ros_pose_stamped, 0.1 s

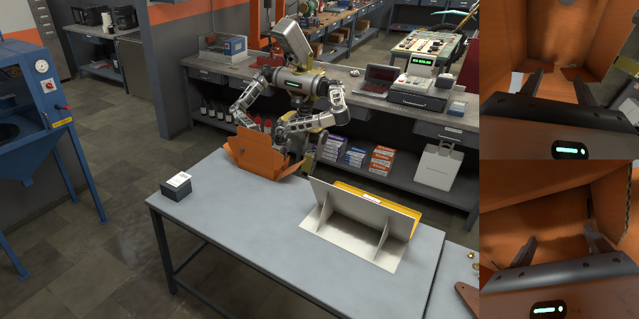R 436 -34 815, 1 0 -100, 6 -100 0, 90. L 418 135 889, -6 1 -100, -100 -3 6, 60. Base. Camera 1669 894 1883, -63 -53 -56, -63 78 -3
right_pose: {position: {x: 0.4362, y: -0.0337, z: 0.8149}, orientation: {x: 1.000, y: 0.029, z: 0.004, w: 0.000}}
right_gripper: {position: 0.0899}
left_pose: {position: {x: 0.4180, y: 0.1346, z: 0.8889}, orientation: {x: 0.718, y: -0.696, z: -0.026, w: 0.020}}
left_gripper: {position: 0.0604}
base: {forward: 0.0000, left: 0.0000, turn_left: 0.000}

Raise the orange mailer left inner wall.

right_pose: {position: {x: 0.4348, y: -0.0340, z: 0.8039}, orientation: {x: 1.000, y: 0.030, z: 0.000, w: -0.002}}
right_gripper: {position: 0.0903}
left_pose: {position: {x: 0.4225, y: 0.1325, z: 0.8784}, orientation: {x: 0.721, y: -0.693, z: -0.014, w: 0.012}}
left_gripper: {position: 0.0548}
